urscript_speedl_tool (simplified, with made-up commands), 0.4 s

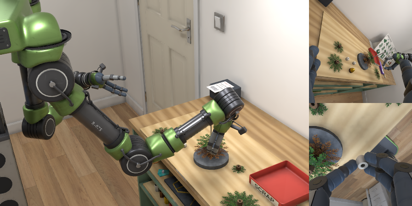R 158 858 1224, -29 96 1, -36 -10 -93, 9, tips 0 -13 145, 12 14 146, -12 13 146. L -185 783 1624, 96 22 -15, 8 -77 -63, 126, tips 0 75 145, 12 -74 147, -12 -74 147. Base. Camera 1005, -3 48 88, 100 6 0

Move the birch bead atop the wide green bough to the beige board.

right: speedl(in_tool([0.066, 0.027, 0.189, 0.00, 0.00, 0.00]), a=5)
right: rq_move(255)
right: set_thumb([0.000, 0.000, 0.000])
right: set_index([0.000, 0.000, 0.000])
right: set_middle([0.000, 0.000, 0.000])
left: speedl(in_tool([0.000, 0.000, 0.000, 0.00, 0.00, 0.00]), a=5)
left: rq_move(0)
left: set_thumb([0.000, 0.000, 0.000])
left: set_index([0.000, 0.000, 0.000])
left: set_middle([0.000, 0.000, 0.000])
set_base([0.000, 0.000, 0.000])
